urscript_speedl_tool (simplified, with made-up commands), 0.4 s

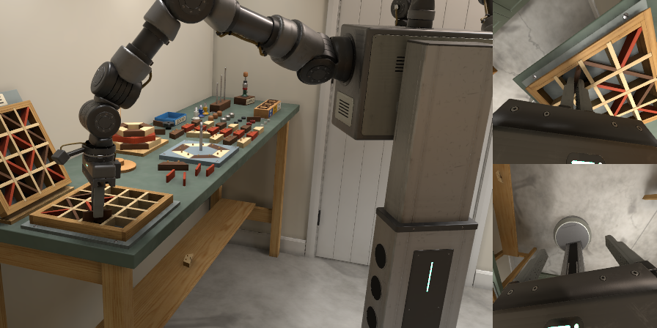R 499 202 1654, 0 100 0, 98 0 18, 110. L -308 456 1039, -6 100 -3, -47 0 88, 6. Base. Camera 505, 1 30 95, 100 -5 0

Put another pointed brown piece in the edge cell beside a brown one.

right: speedl(in_tool([0.000, 0.000, 0.000, 0.00, 0.00, 0.00]), a=5)
right: rq_move(0)
left: speedl(in_tool([0.002, 0.000, 0.023, 0.01, -0.09, 0.00]), a=5)
left: rq_move(255)
set_base([0.000, 0.000, 0.000])
